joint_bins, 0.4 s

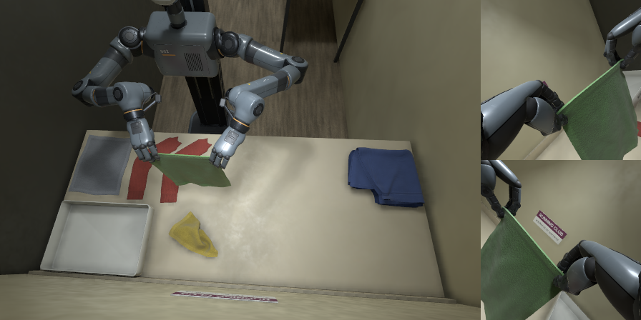R joints 70 47 -44 115 42 -78 55, 620 -5 400, 35 14 -93, 87 31 37, 1, tips 18 40 123, 24 58 125, 6 56 124, -13 51 121. L joints 48 79 -22 115 81 -54 29, 627 215 401, 28 -30 -91, -87 34 -37, 0, tips 18 -42 122, 24 -57 123, 6 -51 125, -13 -49 121. Torso joints 644. Base. Camera 949 347 1196, -38 -6 -92, -7 100 -4

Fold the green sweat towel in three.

129 127 127 127 128 128 128 0 131 151 115 126 114 121 128 120 125 128 128 128 128 128 128 128 128 128 128 0 128 128 128 128 128 128 128 128 128 128 128 128 128 128 128 128
